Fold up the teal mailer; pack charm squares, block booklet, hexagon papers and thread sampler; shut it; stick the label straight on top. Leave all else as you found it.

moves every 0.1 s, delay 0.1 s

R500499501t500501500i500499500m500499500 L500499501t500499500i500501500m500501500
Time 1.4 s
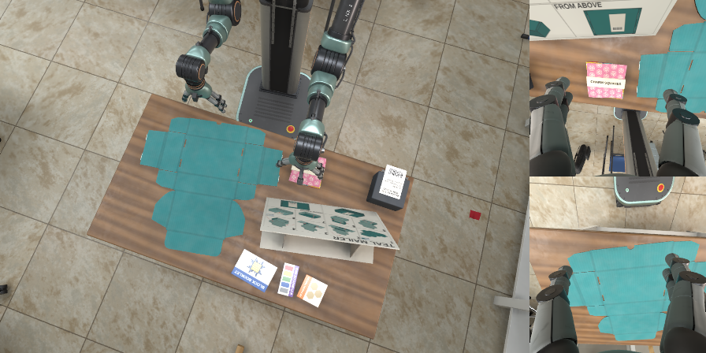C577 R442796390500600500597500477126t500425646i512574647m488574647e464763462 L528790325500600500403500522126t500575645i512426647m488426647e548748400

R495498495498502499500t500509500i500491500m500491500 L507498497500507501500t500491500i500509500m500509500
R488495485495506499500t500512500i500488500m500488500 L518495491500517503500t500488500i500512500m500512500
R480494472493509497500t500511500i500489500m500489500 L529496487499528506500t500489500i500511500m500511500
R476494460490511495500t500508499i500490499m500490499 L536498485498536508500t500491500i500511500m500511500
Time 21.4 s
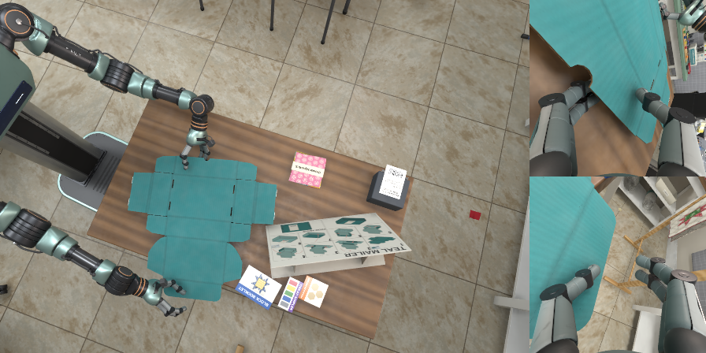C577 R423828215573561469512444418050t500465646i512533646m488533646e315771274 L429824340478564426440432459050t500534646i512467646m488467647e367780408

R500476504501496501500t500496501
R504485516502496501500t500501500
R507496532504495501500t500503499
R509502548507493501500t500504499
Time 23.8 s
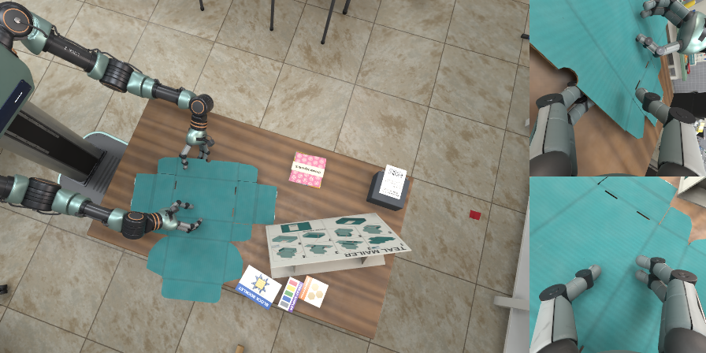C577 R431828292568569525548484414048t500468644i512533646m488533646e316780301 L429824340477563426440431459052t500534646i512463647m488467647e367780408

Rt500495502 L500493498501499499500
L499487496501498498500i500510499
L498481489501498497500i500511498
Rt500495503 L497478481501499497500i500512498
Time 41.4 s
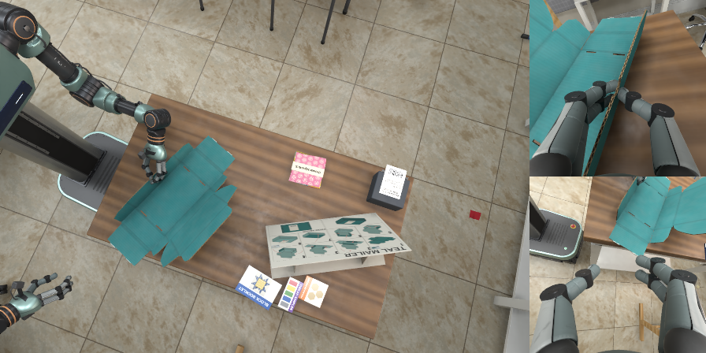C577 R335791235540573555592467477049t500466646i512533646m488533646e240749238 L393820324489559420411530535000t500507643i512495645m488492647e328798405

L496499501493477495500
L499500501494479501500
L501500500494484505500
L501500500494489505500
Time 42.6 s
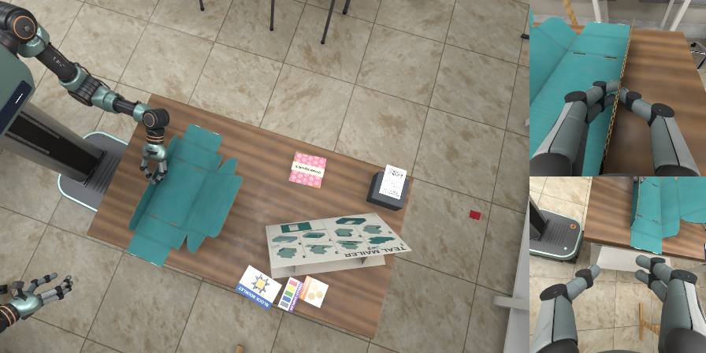C577 R335791235540573555592467477049t500466646i512533646m488533646e240750239 L394821323479558421404500526000t500507644i512495646m488492646e334796404

L499506502
L498508502
L498508502500501501500
hold
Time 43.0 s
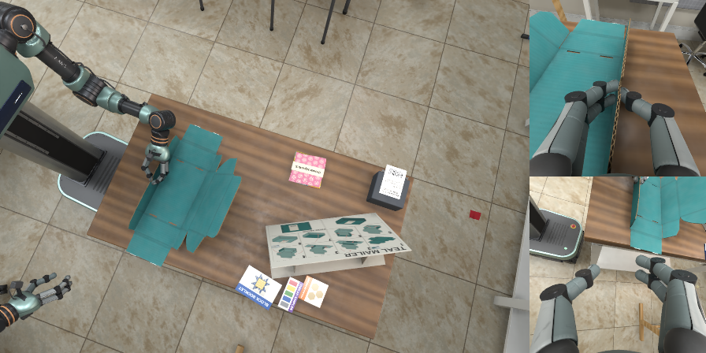C577 R334791235540573555592467477049t500466646i512533646m488533646e240750239 L393821324475558422404497529000t500507644i512495645m488492646e337795403

hold
R506505512507506504500 L498509501
R513511524515512509500 L498510501
R519518535521517513500 Li500521488m500526486
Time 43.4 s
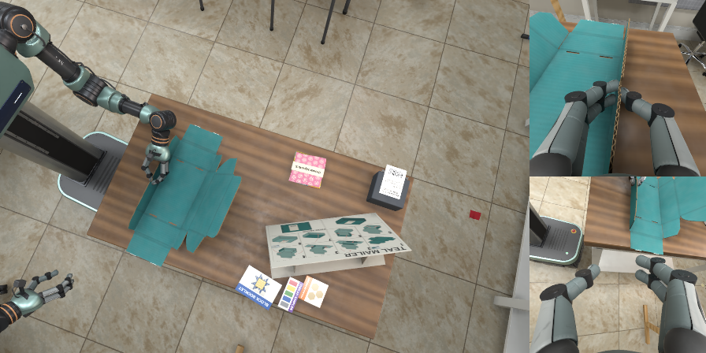C577 R337793240541569559591475466049t500466646i512533646m488533646e242756241 L394821323474558422405498530000t500507644i512495645m488492646e338795403

R524523542525521517500
R527525546527523520500 L498510502
R528525548527524522500
R529524550527523523500
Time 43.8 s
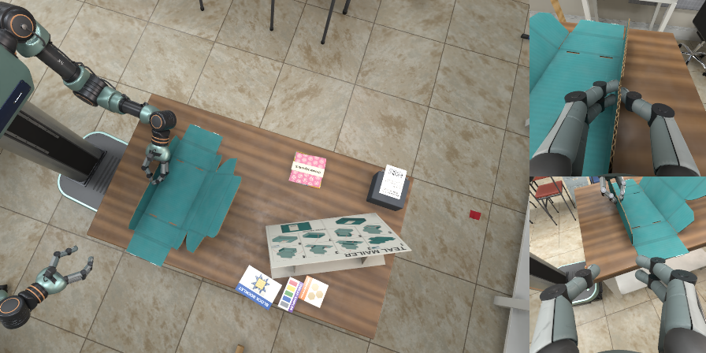C577 R348803258545556570576518437049t500466646i512533646m488533646e251775253 L394821323474558422405497530000t500507644i512495645m488492646e338795403

R529523551527523524500
R528522550526522524500
R526521548524520522500
R523520545521518520500
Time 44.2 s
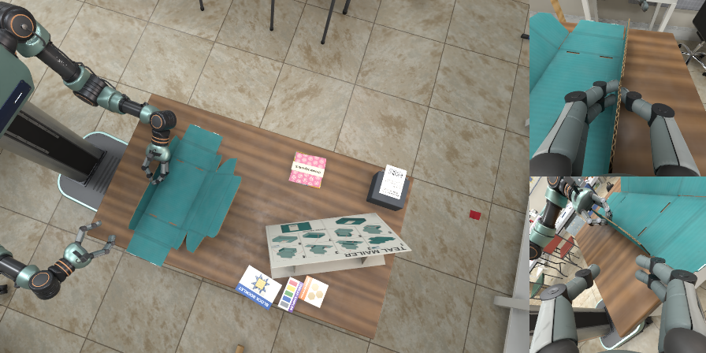C577 R360813279551544574541564434049t500466646i512533646m488533646e259790271 L394821323474557422405497530000t500507644i512495645m488492646e338795403

R520517536516516517500
R525509515508511512500
R532501497501507507500
R537496491498504504500
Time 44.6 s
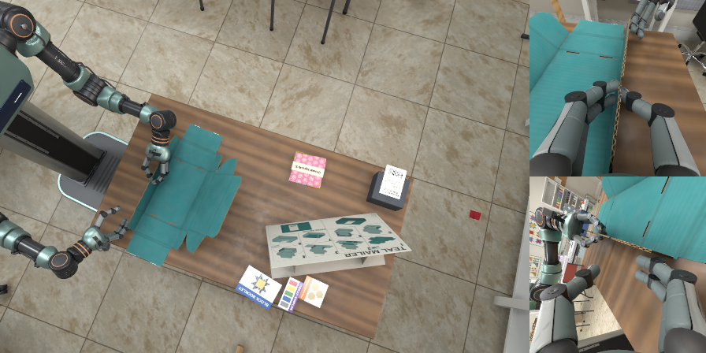C577 R371817287555543571517578440049t500466646i512533646m488533646e268795281 L394821324474557422405498530000t500507644i512495645m488492646e338795403

R538495495498503503500
R537495504498502502500
R534497514498501501500i500501501
R529501523497500499500
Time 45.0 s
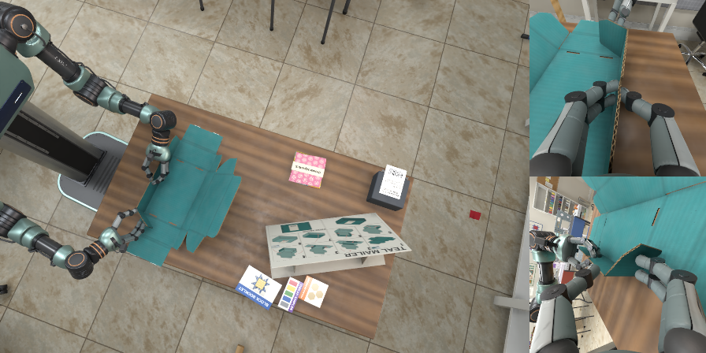C577 R386816288556546569512577438049t500466646i512533646m488533646e283793285 L394821323474557422405497530000t500507644i512495645m488492646e338795403

R523505529497499498500
R514508534497498497500
R505509535497498497500
R497507530497499496500
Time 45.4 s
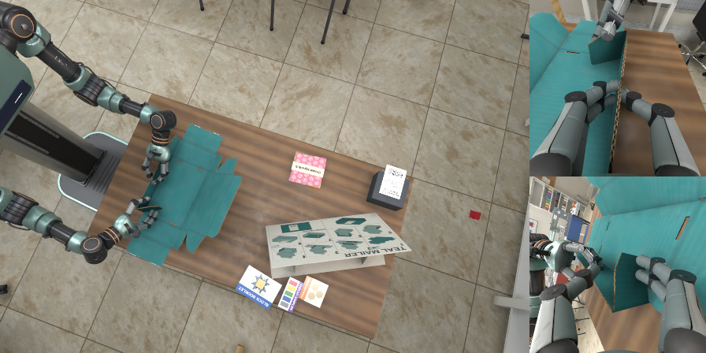C577 R393819301556547568517574435050t500466646i512534647m488533646e289795296 L394821323474557422405497530000t500507644i512495645m488492646e338795403

R494503519497499496500m500499501
R497500503495500496500
R500498487494500496500
R499496474492500496500
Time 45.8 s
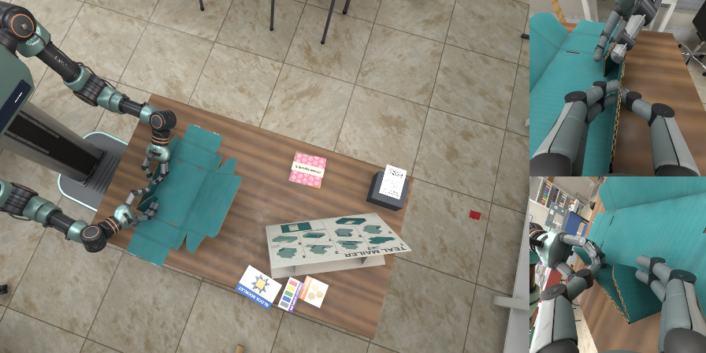C577 R392819303559549565521568430050t500466646i512534647m488533647e286796299 L394821324474557422405497530000t500507644i512495645m488492646e338795403

R495494467490500496500
R490492466490500495500
R488492467492500494500
R497492466496499493500
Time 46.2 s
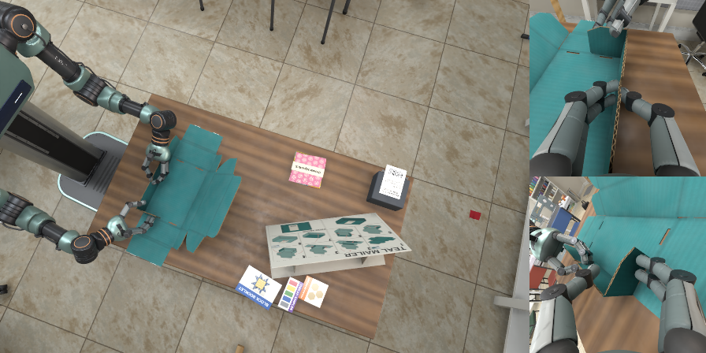C577 R388817289562553558526556421050t500466646i512534647m488533647e281796290 L394821323474557422405497530000t500507644i512495645m488492646e338795403

R510491462498499492500
R522496456497500493500
R530502453494501495500
R536507455493502496500
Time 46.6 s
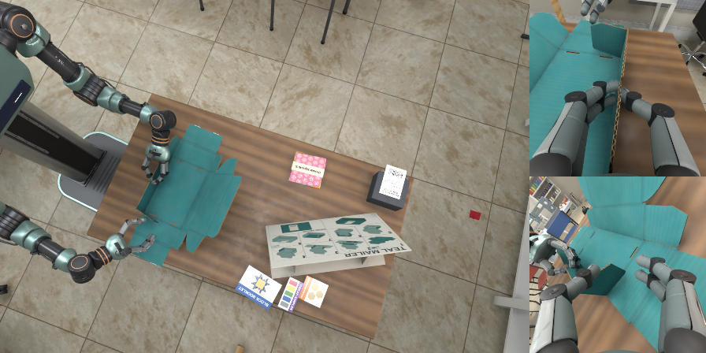C577 R396815271567549556531549419050t500466646i512534647m488533647e288789278 L394821323474557422405497530000t500507644i512495645m488492646e338795403

R538510464493503498500
R536512479494502500500
R532512493495501501500
R528513505497501502500
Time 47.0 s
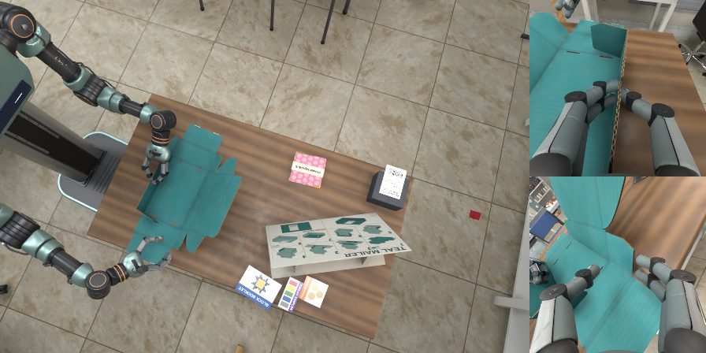C577 R411820260569552550530542415050t500466646i512534647m488533647e304779273 L394821323474557422405497530000t500507644i512495645m488492646e338795403

R523512513499500503500
R518509518500500505500
R512506520501499505500
R499498518500494504500
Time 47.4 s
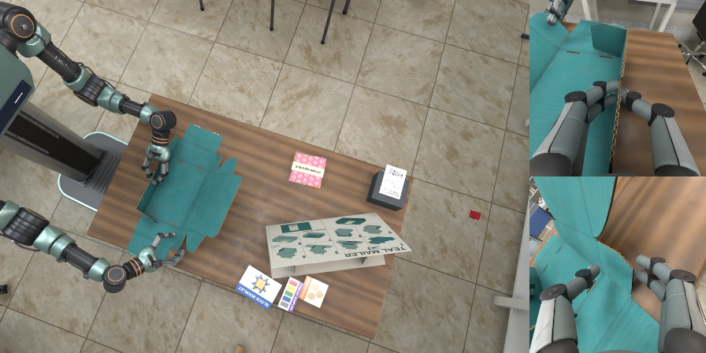C577 R419824267565556551529544415050t500466646i512534647m488533647e314773276 L394821323474557422405497530000t500507644i512495645m488492646e338795403

R485489513498490502500
R478482514496491501500
R476482519495494502500
R481482526495497502500m500500499
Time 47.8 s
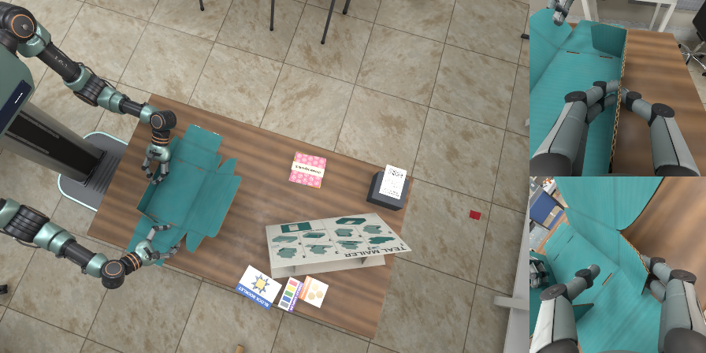C577 R411818273558561555537540416050t500466646i512534647m488534647e308780280 L394821323474557422405497530000t500507644i512495645m488492646e338795403

R489484532496498501500m500499499
R497491537497498501500i500499499
R504499539498498501500i500497499
R512507536498499500500i500496499
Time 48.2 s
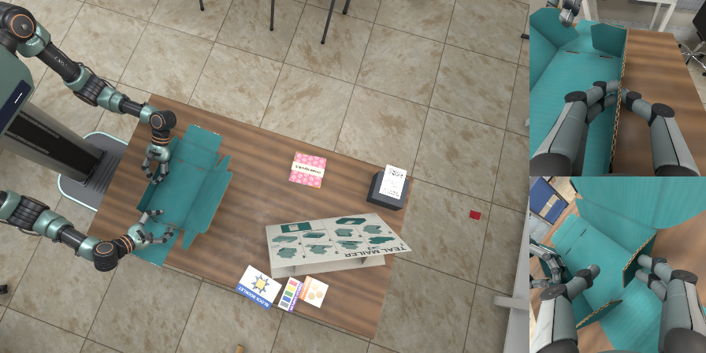C577 R409815288555564553538537415051t500466646i512535647m488533647e305786291 L394821324474557422405497530000t500507644i512495645m488492646e338795403

R518514530498499499500i500496499
R520514521499499498500
R518511512499500498500i500498500
R510507505
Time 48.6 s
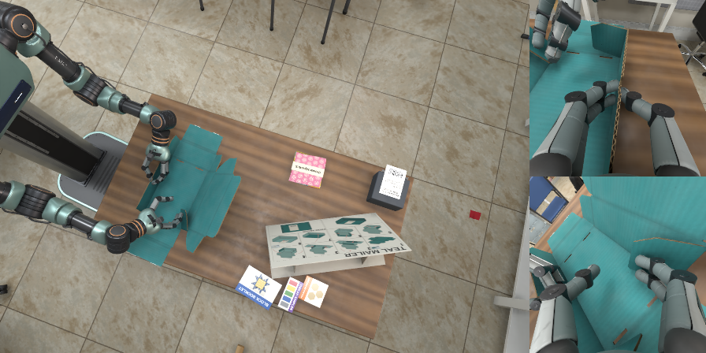C577 R416820297556564552540534415049t500466646i512532646m488533646e310784297 L394821323474557422405497530000t500507644i512495645m488492646e338795403

R504503501
Ri500501501
hold
Ri500502501
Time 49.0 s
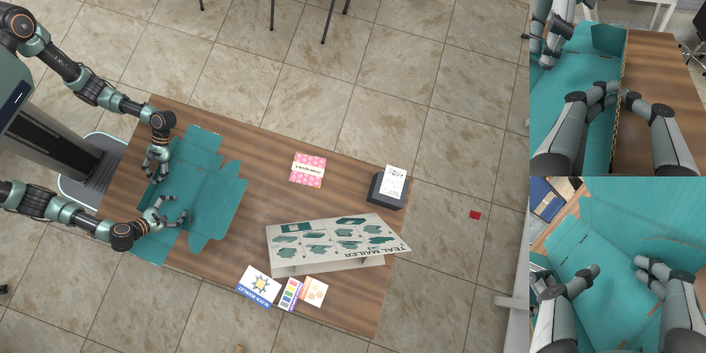C577 R417821298557564552540534415049t500466646i512531646m488533646e311784297 L394821323474557422405497530000t500507644i512495645m488492646e338795403

hold
Ri500502500
R499501500i500502500
hold
Ri500502500
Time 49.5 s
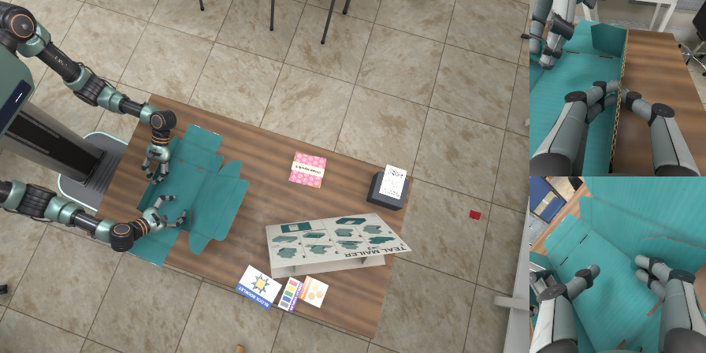C577 R417821297557564552540534415049t500466646i512532647m488533646e310784297 L394821323474557422405497530000t500507644i512495645m488492646e338795403

Ri500502500
hold
R498498498500500499500i500502500
R492495494
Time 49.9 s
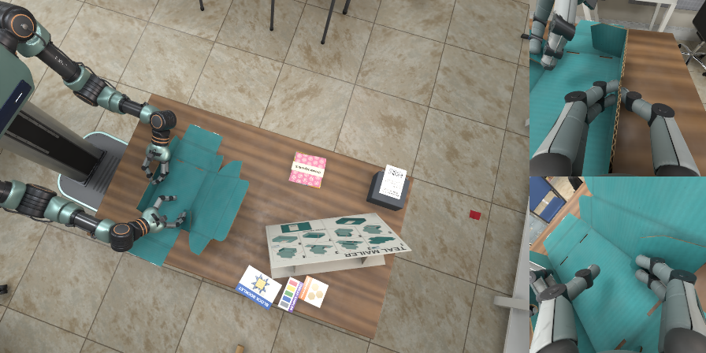C577 R417821297557564552540533415050t500466646i512533647m488533646e310784297 L394821324474557422405497530000t500507644i512495645m488492646e338795403

R485491489500500498500
R480488482500499497500
R479488475500499496500
R483491467500500495500i500499500
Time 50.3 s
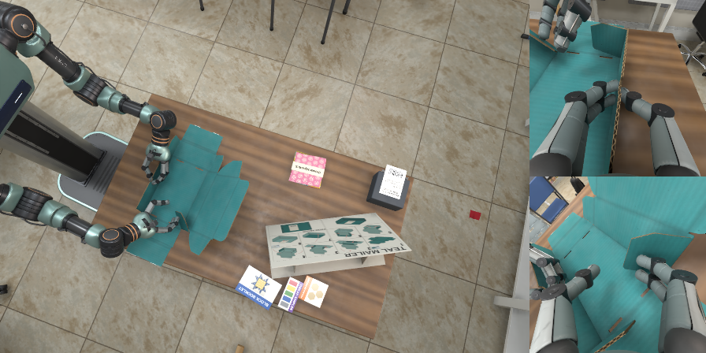C577 R409816290559562552542531415050t500466646i512534647m488533646e303788293 L394821324474557422405497530000t500507644i512495645m488492646e338795403

R488495468500500495500i500499500
R494497479
R498499491500500499500
R500499498
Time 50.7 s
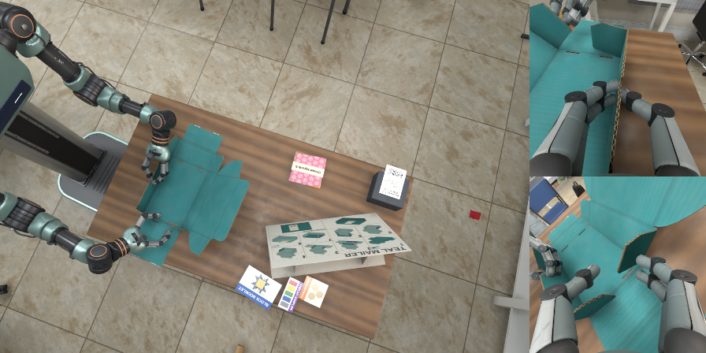C577 R406815280562559552543529415050t500466646i512533647m488533646e299788286 L394821324474557422405497530000t500507644i512495645m488492646e338795403

hold
hold
hold
R501489500497500500500t500507500i500493500m500493500
